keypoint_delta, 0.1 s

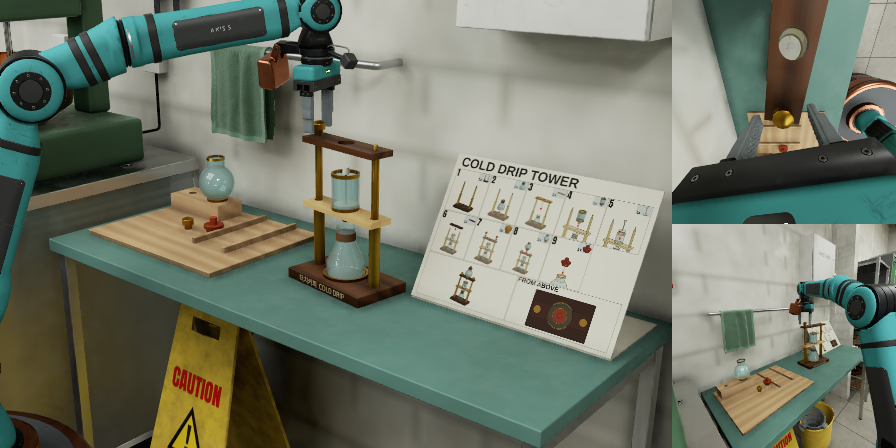R -37 364 1760, 1 100 0, -48 1 -88, 62. Camera 1466, 0 31 95, 100 0 0

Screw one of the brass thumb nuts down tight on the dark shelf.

R501501500459499471540499531
